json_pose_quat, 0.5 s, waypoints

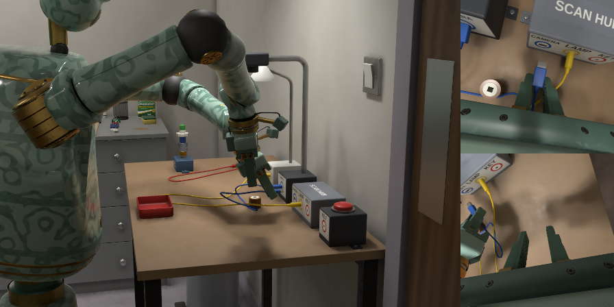R 505 -56 146, 17 13 -98, -24 -95 -17, 30. L 592 95 61, 46 -3 -89, 1 -100 4, 16. Base. Camera 191 -1355 503, 19 96 -22, 98 -20 -1
{"right": {"position": [0.505, -0.056, 0.146], "rotation": [0.078, -0.986, 0.130, -0.074], "gripper": 0.030}, "left": {"position": [0.592, 0.095, 0.061], "rotation": [0.018, 0.971, 0.008, 0.239], "gripper": 0.016}, "base": [0.000, 0.000, 0.000]}

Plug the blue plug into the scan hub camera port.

{"right": {"position": [0.504, -0.055, 0.146], "rotation": [0.077, -0.986, 0.129, -0.074]}, "left": {"position": [0.612, 0.096, 0.046], "rotation": [-0.007, 0.970, 0.002, 0.242], "gripper": 0.000}}
